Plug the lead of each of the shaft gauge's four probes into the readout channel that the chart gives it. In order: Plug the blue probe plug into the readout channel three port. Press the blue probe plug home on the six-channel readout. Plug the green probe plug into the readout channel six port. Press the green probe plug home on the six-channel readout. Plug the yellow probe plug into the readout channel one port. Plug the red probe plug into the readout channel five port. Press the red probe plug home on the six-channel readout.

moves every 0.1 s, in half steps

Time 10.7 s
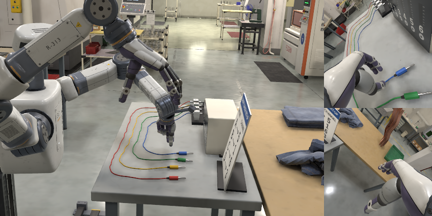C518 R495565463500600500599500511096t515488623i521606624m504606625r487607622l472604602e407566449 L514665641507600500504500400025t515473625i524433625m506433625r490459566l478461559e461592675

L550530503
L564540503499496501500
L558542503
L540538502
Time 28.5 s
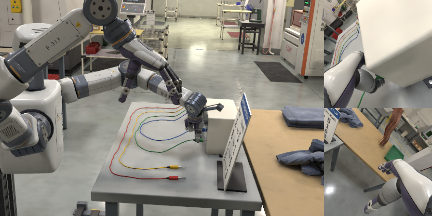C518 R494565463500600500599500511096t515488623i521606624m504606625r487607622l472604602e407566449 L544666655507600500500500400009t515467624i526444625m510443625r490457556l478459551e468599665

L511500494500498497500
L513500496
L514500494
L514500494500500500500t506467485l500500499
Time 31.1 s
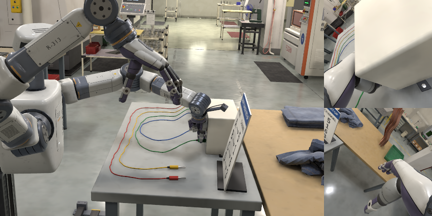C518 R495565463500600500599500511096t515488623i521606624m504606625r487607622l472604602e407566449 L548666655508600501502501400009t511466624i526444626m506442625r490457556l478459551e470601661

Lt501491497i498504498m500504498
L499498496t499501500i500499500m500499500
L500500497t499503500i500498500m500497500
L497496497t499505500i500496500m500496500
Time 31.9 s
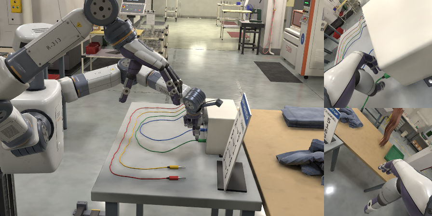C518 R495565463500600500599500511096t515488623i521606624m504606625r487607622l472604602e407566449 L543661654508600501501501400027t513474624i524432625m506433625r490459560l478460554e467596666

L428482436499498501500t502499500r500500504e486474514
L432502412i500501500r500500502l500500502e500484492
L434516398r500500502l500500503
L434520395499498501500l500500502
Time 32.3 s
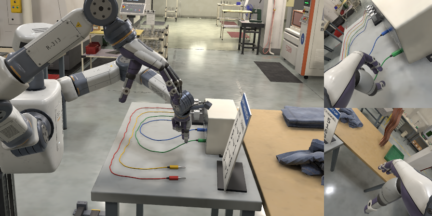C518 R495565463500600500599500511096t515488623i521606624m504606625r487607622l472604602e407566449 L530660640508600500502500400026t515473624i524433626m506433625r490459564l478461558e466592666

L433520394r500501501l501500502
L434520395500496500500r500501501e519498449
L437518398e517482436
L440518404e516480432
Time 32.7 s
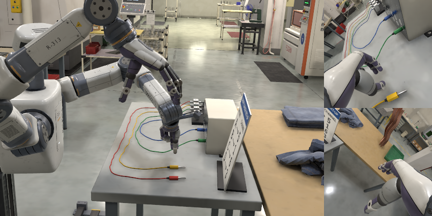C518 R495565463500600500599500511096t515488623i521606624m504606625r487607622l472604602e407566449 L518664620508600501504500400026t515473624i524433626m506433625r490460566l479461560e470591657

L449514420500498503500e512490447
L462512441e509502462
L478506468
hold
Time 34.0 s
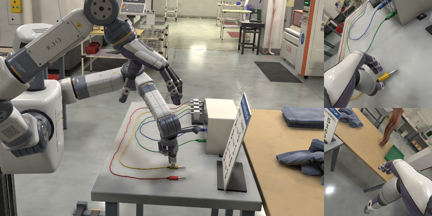C518 R495565463500600500599500511096t515488623i521606624m504606625r487607622l472604602e407567449 L516674608506600500503500400026t515473624i524433626m506433625r490460566l479461560e474596647

L499522499
hold
L500502500
Lt500496500i500506500m500505500
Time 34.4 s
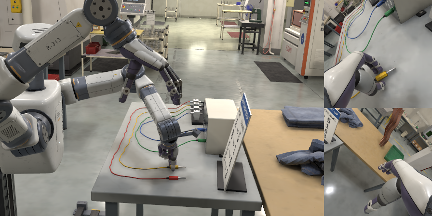C518 R495565463500600500599500511096t515488623i521606624m504606625r487607622l472604602e407566449 L516677608507600500503500400025t515473624i524433626m507433625r490460566l479461560e474598646

hold
Li500506499m500505500
Lt500497500i500506499m500505500
Lt500497500i500505500m500505500
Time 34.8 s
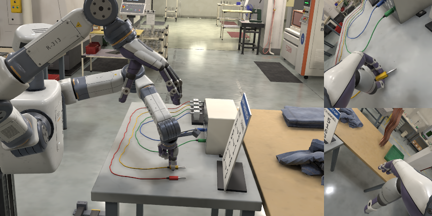C518 R495565463500600500599500511096t515488623i521606624m504606625r487607622l472604602e407567449 L516677608507600500503500400014t515469624i524441625m507440625r490460566l479461560e474598646

Lt500497500m500505500
Lt500499500i499500500m499500500
Lt501493498i499502499m500502499r500500499l500500499
Lt501486496i499506498m500505498r500500497l500500497
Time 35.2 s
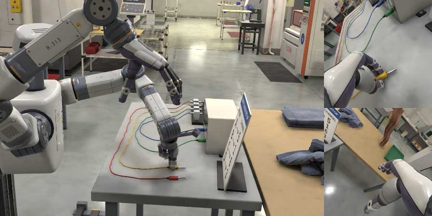C518 R495565463500600500599500511096t515488623i521606624m504606625r487607622l472604602e407567449 L516677608507600500503500400012t515468624i523442625m506441625r490460565l479461559e474598646

Lt502483495i499508497m500507497
L500496500t501485495r500500497l501500497
L497476500t501484495i498510497m499509496r500500497
L493452504i498509497r500500497l501499498e490466510
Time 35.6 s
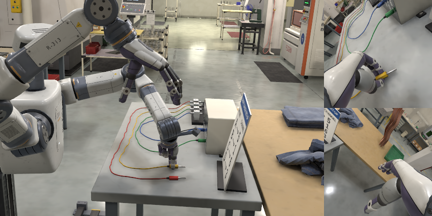C518 R495565463500600500599500511096t515488623i521606624m504606625r487607622l472604602e407567449 L516676608507600500503500400010t515467624i524442625m507442625r490460562l479461556e474598646

L490434519r500500497l500500498e482452527
L492432543
L499454576500502500500r500499497l500500498
L508480605
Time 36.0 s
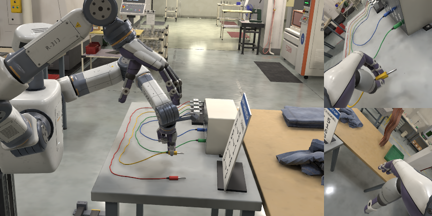C518 R494565462500600500599500511096t515488623i521606624m504606625r487607622l472604602e407566449 L515664617507600500502500400010t515467624i523443625m506442625r491459558l479460553e470590654

L512498623500504500500e462490591
L514500627r499499499l500499499e458492590
L511500627e456494583
L509500626500502500500
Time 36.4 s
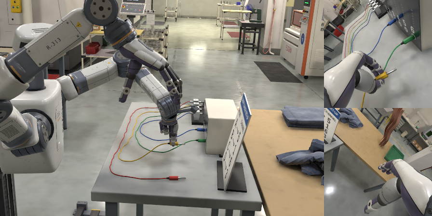C518 R495565463500600500599500511096t515488623i521606624m504606625r487607622l472604602e407566449 L517664641507600499501499400010t515467624i523443625m506442625r490458557l478459552e462588671

L511500624500504500500r500499499l500499499
L512502626
L512500626e450504563
L512500626501502499500e452504556
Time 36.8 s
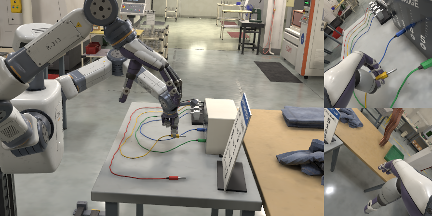C518 R495565463500600500599500511096t515488623i521606624m504606625r487607622l472604602e407567449 L519664665507600499499499400010t515467624i523443625m506442625r490458556l478458551e453590684

L512498626501504499500e452520559
L511500627e452532559
L511502627500502500500
L512502628500502500500
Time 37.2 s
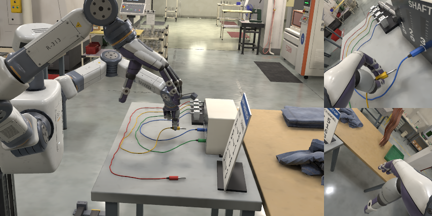C518 R495565463500600500599500511096t515488623i521606624m504606625r487607622l472604602e407567449 L521664688507600499497499400010t515467624i523443625m506442625r490458556l478458551e444594695

L511500621501504499500
L511500616e468526530
L507500596e478526523
L506500572
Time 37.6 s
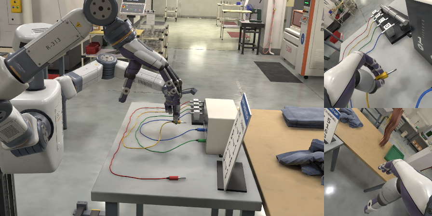C518 R495565463500600500599500511096t515488623i521606624m504606625r487607622l472604602e407566449 L522664707507600499495499400010t515467624i523443625m506442625r490458556l478458551e438599701

L504500540500502500500
hold
L501498501
hold
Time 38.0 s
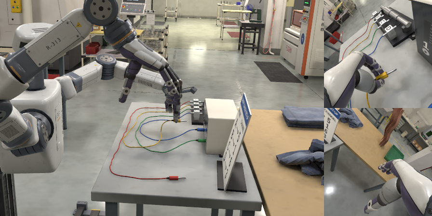C518 R495565463500600500599500511096t515488623i521606624m504606625r487607622l472604602e407566449 L523664712507600499494499400010t515467624i523443625m506442625r490458556l478458551e437600702

hold
L523502500501498499500
L547506498503496500500
L572510494503494500500
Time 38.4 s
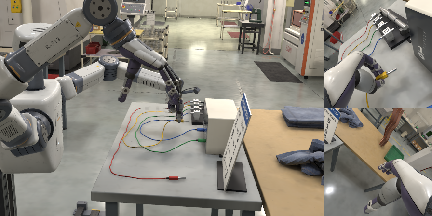C518 R494565463500600500599500511096t515488623i521606624m504606625r487607622l472604602e407566449 L528665712507600500496500400010t515467624i523443625m506442625r490458556l478458551e441600699

L582512496501492501500
L576508496
L561504497
L544500498501498499500e540508455
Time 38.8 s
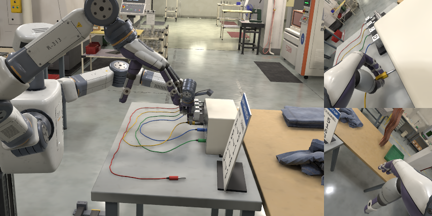C518 R495565463500600500599500511096t515488623i521606624m504606625r487607622l472604602e407566449 L540666712506600500499500400010t515467624i523443625m506442625r490458556l478458551e454604688

L532500498
L527498498501500499500
L524500498
L517500500
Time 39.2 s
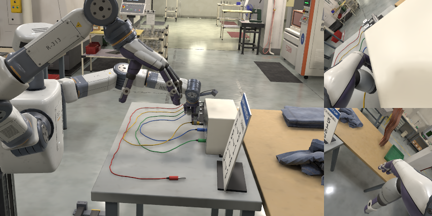C518 R495565463500600500599500511096t515488623i521606624m504606625r487607622l472604602e407566449 L546666712507600501499501400010t514467624i523443625m506442625r490458556l478458551e459605682

hold
hold
hold
hold
Lt504475490i498512495m499512494
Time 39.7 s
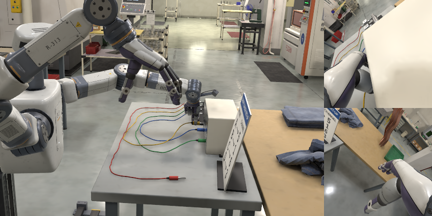C518 R495565463500600500599500511096t515488623i521606624m504606625r487607622l472604602e407566449 L546666712507600501499501400010t514467624i523443625m506442625r490458556l478458551e460606681

L504498499t505469486i497516493m499515492r500499500
Lt505468486
L506500497i497516493m499516492
L507500498500498500500i497517493
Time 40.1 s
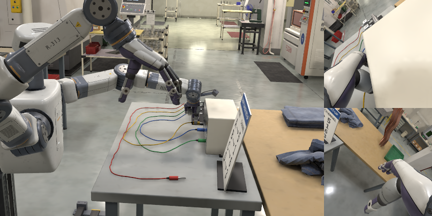C518 R494565463500600500599500511096t515488623i521606624m504606625r487607622l472604602e407566449 L547666712507600501500501400009t514467624i523444625m507442625r490457556l478458551e461606681

L508500497
L511500497
L513500496500498497500
L514500494
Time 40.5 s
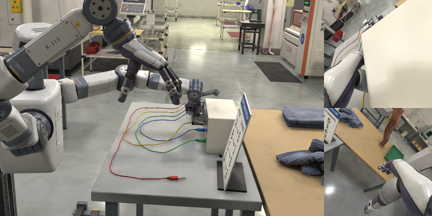C518 R494565463500600500599500511096t515488623i521606624m504606625r487607622l472604602e407566449 L548666712507600501501501400009t513467624i523444625m508443625r490457556l478458551e462607679

L513502496500498500500t506468486
L511500494
L513500496
L514500494
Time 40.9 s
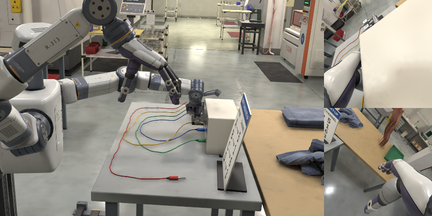C518 R494565463500600500599500511096t515488623i521606624m504606625r487607622l472604602e407566449 L549666712506600501502501400009t513467624i523444625m508443625r490457556l478458551e464608677

L514502494t507468485
L515500493
L517500494
L517500494t509468486m498517492
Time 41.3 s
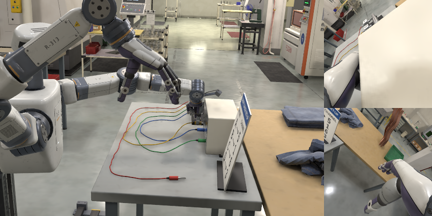C518 R494565463500600500599500511096t515488623i521606624m504606625r487607622l472604602e407566449 L549666711506600501503501400009t512467624i522444625m508442625r490457556l478458551e465609675

L518502493
L518502493
L521502493t507467485m495515492
L518502493
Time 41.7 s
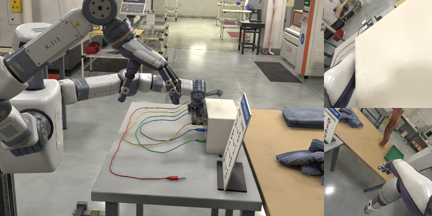C518 R494565463500600500599500511096t515488623i521606624m504606625r487607622l472604602e407566449 L551666711506600501503501400008t512467624i523444625m510443625r490457556l478458551e466610673

L517500494
L517500494
L518502493
L518502493
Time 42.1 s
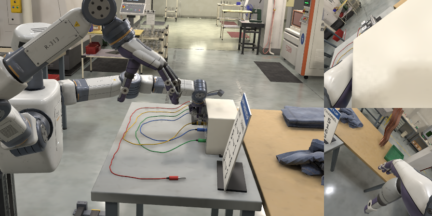C518 R494565463500600500599500511096t515488623i521606624m504606625r487607622l472604602e407566449 L552666711507600501503501400008t510466624i522444625m507442625r490457556l478458551e468612669

L518502493
L518502493
hold
hold
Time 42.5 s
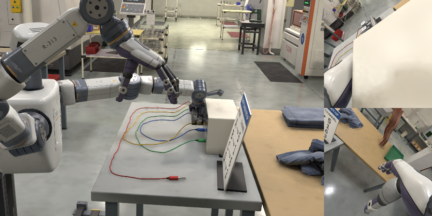C518 R493565463501600500599499511096t515488623i521606624m504606625r487607622l472604602e407566449 L553666711509600501502501400008t507467623i522444625m506443625r490457556l478458551e469613668

hold
hold
L515502493
L518502493
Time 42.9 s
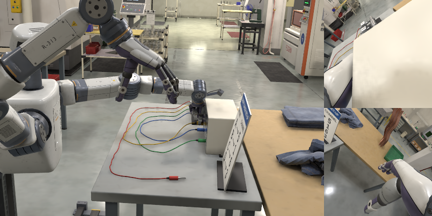C518 R493564463501600500599499511096t515488623i521606624m504606625r487607622l472604602e407566449 L553666712510599501502501400008t506467623i522445625m506443625r490457556l478458551e469613668

hold
hold
L514516503500500503500
hold
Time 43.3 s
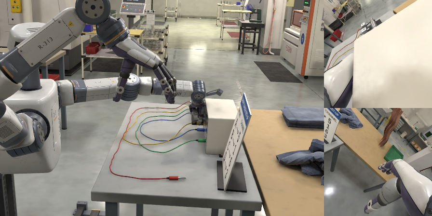C518 R492564462501600500599499511096t515488623i521606624m504606625r487607622l472604602e407566449 L554666712514599503502502400008t504469623i521447624m506445624r490457556l478458551e469614667

hold
hold
L517514497
hold
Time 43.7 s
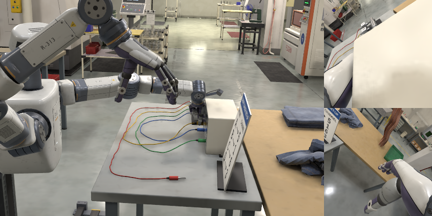C518 R492565462501600500599499511096t515488623i521606624m504606625r487607622l472604602e407566449 L554666712512599502502502400008t504470623i521448624m506446624r490457556l478458551e468613670

L514514494
L508512491
L504512490
L503512491t513466487i499512494
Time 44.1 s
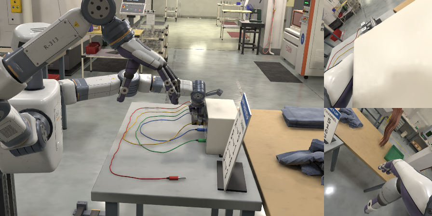C518 R494565463500600500599500511096t515488623i521606624m504606625r487607622l472604602e407566449 L553666712512599502502502400008t505469623i522447624m506445624r490457556l478458551e466611673

Lt506483495i500506497m499506497
L507512493t499501500i499501500m500501500
L510512493t499503500i499499500m500499500
Lt499505500i500497500m500497500
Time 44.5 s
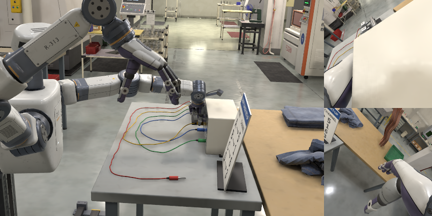C518 R494565463500600500599500511096t515488623i521606624m504606625r487607622l472604602e407566449 L553666712512599502502501400012t505472623i522445625m506443625r490457556l478458551e466611672

L498502493t503507500i500489500m500490500r500502502l500501502
L483484495t508505500i501486500m500490500r500503504l500501503
L463466489t511503501i502486501m500493501r500502506l501503504
L447452477t510500501i502495501l501501505
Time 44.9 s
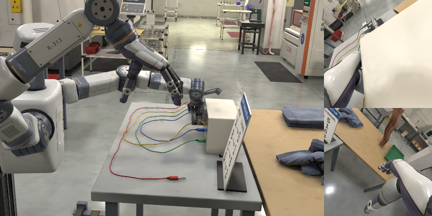C518 R495565463500600500599500511096t515488623i521606624m504606625r487607622l472604602e407566449 L551664711511599502501501400029t512477624i523432625m506434625r490460560l478460554e463607678

L442462447500498503500t503497501i501501501r500500502
L452480417r500500502l500500503e472460526
L463500392497498503500t498497500i500502500r500500502
L470506385r500500502l500500502
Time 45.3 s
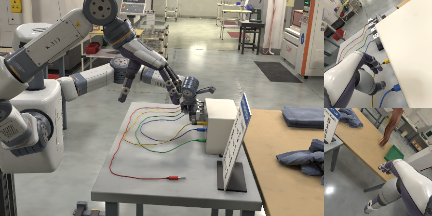C518 R495565463500600500599500511096t515488623i521606624m504606625r487607622l472604602e407566449 L541660695510599502503501400026t515474625i524433626m506433625r490460564l478461559e456599685

L468506383497500503500r500500502
L467506385499500504500r500500502e508486483
L465506383e515486476
L467506382497498503500e521488470
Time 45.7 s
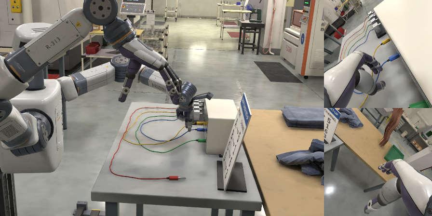C518 R494565463500600500599500511096t515488623i521606624m504606625r487607622l472604602e407566449 L535661673509600501503501400026t515473625i524433626m506433625r490460566l478461560e458597682

L467506382e523494467
L467506382497498503500e525496463
L467506385e527498457
L467506385e530496449
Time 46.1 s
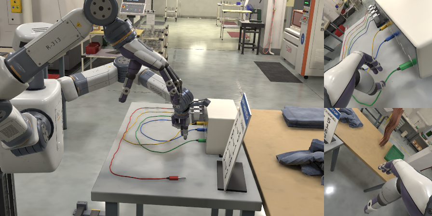C518 R495565463500600500599500511096t515488623i521606624m504606625r487607622l472604602e407566449 L529662651508600501504500400026t515473625i524433626m506433625r490460566l478461560e462596676

L468506386500498503500
L468506386
L468506386e528484430
L465506386497500503500e524472423
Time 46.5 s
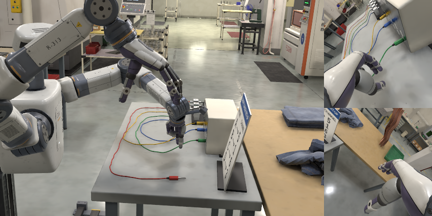C518 R495565463500600500599500511096t515488623i521606624m504606625r487607622l472604602e407566449 L523663629507600501505501400026t515473625i524433626m506433625r490460566l478461560e468595665

L465504386e522466413
L465506386497498503500e521480412
L468504386
L468506386500498503500
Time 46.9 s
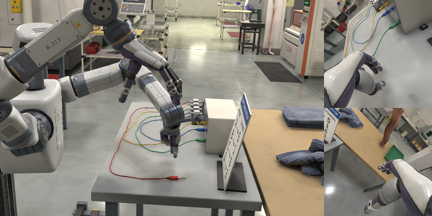C518 R495565463500600500599500511096t515488623i521606624m504606625r487607622l472604602e407566449 L517664607506600500506499400026t515473625i524433626m506433625r490460566l478461560e472590648

L468506389
L470506393499498501500
L474504406e511530433
L479504427499500501500e510538452
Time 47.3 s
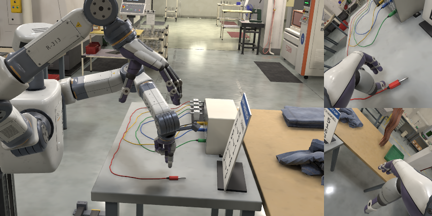C518 R495565463500600500599500511096t515488623i521606624m504606625r487607622l472604602e407566449 L512664590505600500507500400026t515473625i524433626m506433625r490460566l478461560e475594633

L486502454e508534472
L494502480499500501500
hold
hold
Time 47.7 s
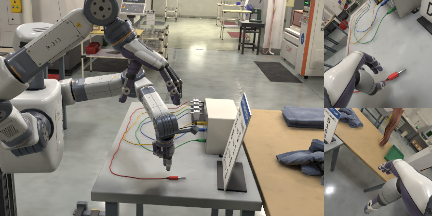C518 R495565463500600500599500511096t515488623i521606624m504606625r487607622l472604602e407566449 L511665584504600499507499400026t515473625i524433626m506433625r490460566l478461560e476599630

L500500500
L503504500
L513520501500500497500e506526497
L523538502501502496500e507548501
L524548504503502494500e508558497
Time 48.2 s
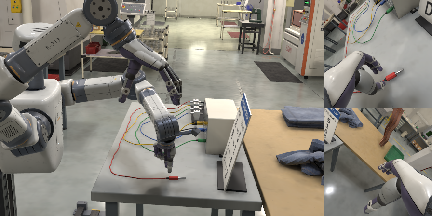C518 R494565463500600500599500511096t515488623i521606624m504606625r487607622l472604602e407566449 L513668584505600500506499400026t515473625i524433626m506433625r490460566l478461560e477603630

L520546502e506558500
L510540501e504556501
L503534500e503550503
L500520500e501530501
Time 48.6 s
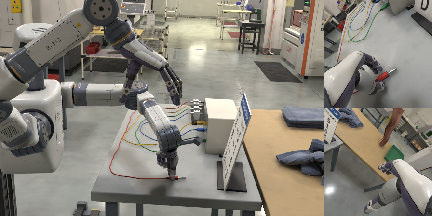C518 R495565463500600500599500511096t515488623i521606624m504606625r487607622l472604602e407566449 L515676585507600501506500400026t515473625i524433626m506433625r490460566l478461560e477613630

hold
hold
Lt500494500i500506500m500505500
hold
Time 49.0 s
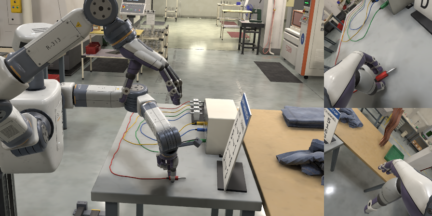C518 R495565463500600500599500511096t515488623i521606624m504606625r487607622l472604602e407566449 L515677585507600501506500400023t515472625i524434626m506434625r490460566l478461560e477615630

Lt500495500i500506500m500505500
Lt500495500i500506500m500505500
Lt500495500i500506500m500505500
Lt500500499i500501500m500505500
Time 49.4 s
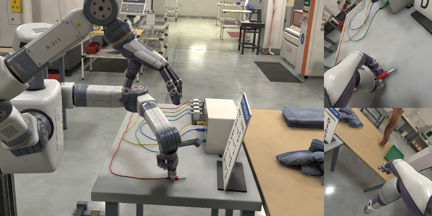C518 R495565463500600500599500511096t515488623i521606624m504606625r487607622l472604602e407566449 L515677585507600501506500400012t515467625i524441626m506440626r490460566l478461560e477614630

Lt501494498i499503499m500502499
Lt502486495i498506497m499504497r500500497l501500498
Lt502480493i498509496m499506496
Lt502481494r500500497l501500497
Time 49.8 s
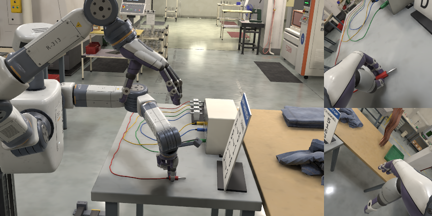C518 R495565463500600500599500511096t515488623i521606624m504606625r487607622l472604602e407566449 L515677585507600501506500400010t515466624i523441625m506441625r490460564l479461558e477615630

L500496500t502483494r500500497
L497476500m500507497r500500497l500500498
L493454504r500500497l500500498e500466506
L492436514e496444521
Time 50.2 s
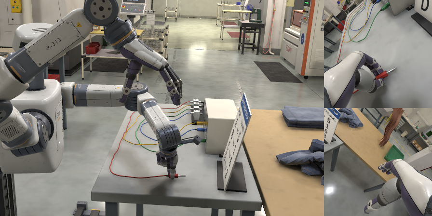C518 R495565463500600500599500511096t515488623i521606624m504606625r487607622l472604602e407566449 L515673585507600501506500400010t515466624i524441625m506441625r490460560l479461555e477612631

L494436533r500499497l500499498e494432533
L500452564500502500500e488424555
L506478592500504500500l500499498e481420568
L509494612500504500500r499499498l500499498e475422578
